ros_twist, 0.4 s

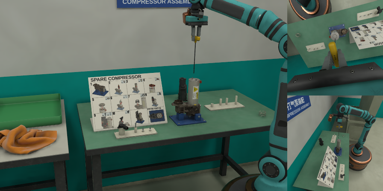R 536 187 1213, 1 0 -100, 16 99 0, 17. Camera -814 1163 1444, 85 -42 -32, -44 -90 0

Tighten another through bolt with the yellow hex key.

twist: {linear: {x: -0.016, y: 0.003, z: 0.004}, angular: {x: 0.02, y: -0.02, z: 1.35}}
gripper: {position: 0.000}
